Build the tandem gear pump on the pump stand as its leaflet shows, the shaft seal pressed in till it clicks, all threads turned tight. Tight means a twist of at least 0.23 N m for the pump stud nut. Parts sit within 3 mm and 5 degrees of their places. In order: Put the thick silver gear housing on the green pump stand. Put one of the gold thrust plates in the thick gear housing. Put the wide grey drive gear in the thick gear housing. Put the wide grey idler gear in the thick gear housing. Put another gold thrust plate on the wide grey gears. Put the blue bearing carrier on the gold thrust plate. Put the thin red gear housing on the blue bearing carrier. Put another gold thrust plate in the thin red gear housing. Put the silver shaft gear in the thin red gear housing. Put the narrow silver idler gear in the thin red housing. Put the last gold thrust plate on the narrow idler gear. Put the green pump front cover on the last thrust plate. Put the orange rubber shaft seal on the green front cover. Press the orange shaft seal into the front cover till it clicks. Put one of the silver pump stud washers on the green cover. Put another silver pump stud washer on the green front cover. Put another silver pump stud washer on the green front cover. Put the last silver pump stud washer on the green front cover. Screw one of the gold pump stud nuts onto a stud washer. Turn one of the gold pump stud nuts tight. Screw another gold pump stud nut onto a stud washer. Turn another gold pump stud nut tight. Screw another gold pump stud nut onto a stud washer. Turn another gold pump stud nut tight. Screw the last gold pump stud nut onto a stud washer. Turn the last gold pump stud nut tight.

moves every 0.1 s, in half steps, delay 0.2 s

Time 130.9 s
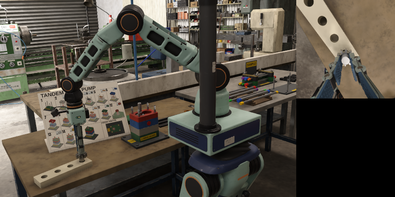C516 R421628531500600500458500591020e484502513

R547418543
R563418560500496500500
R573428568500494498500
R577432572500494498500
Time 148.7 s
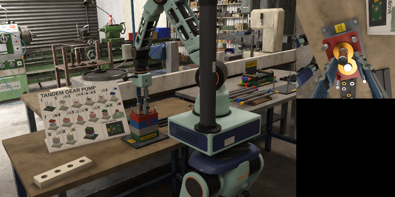C516 R487610594500600500443500582044e517477541

R500496500
R500486500
R500470500
R500442500
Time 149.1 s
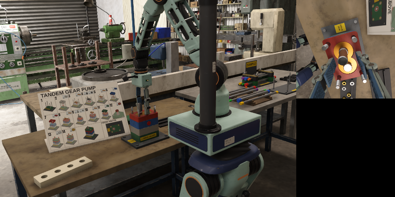C516 R487610594500600500443500582053e517477541

R500418500500498500500
R504412503500490500500
R503416507500478500500
R504442513500462498500
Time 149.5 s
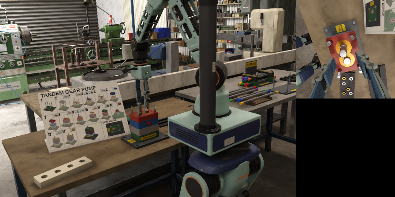C516 R487598594499600500443499582053e524473536

R505470517498448498500
R504492521498438498500
R504502525500434500500
R501506527500434500500
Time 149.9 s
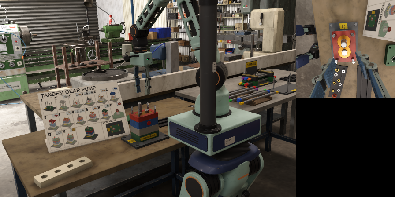C516 R488585596499600501423499564053e531470534

R498508532500434500500e480510521
R496514536500434500500
R491518539500434500500
R490522543500436500500
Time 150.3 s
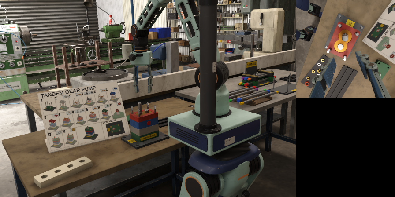C516 R488586603500600500402500520053e529472538

R486524546500440500500
R483528550502442500500
R482532554502442500500
R480532555500442500500
